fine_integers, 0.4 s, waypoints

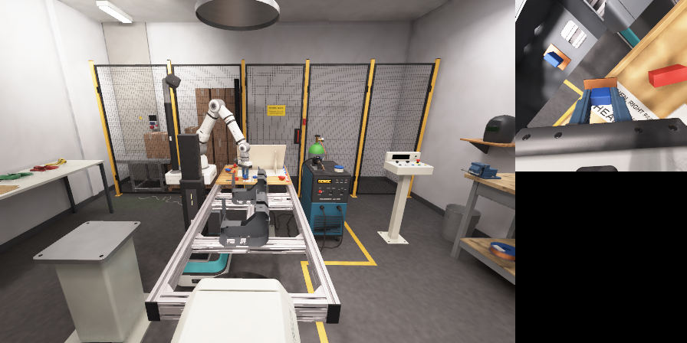R -111 -403 111, 0 -1 -100, 68 74 -1, 27. Base. Camera -1690 -531 638, 96 2 -30, 2 -100 0
-11093,-40340,11058,11403,29256,-127,2719,0,0,0

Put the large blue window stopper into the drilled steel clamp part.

-17002,-39905,9878,17552,26002,-163,138,6,0,-1
